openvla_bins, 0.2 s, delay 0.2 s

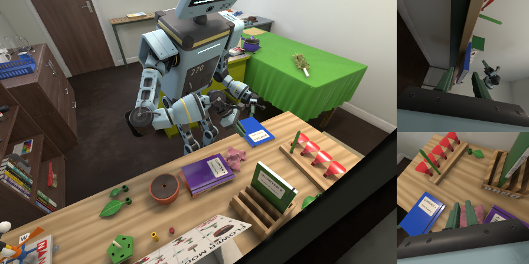R 202 4 841, 63 70 34, -37 65 -67, 14. L 362 -112 1246, -22 67 -71, -2 -73 -68, 43. Base. Camera 796, -4 -72 -69

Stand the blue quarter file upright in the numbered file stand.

128 128 128 128 128 128 32 126 135 117 129 129 127 91 128 128 128
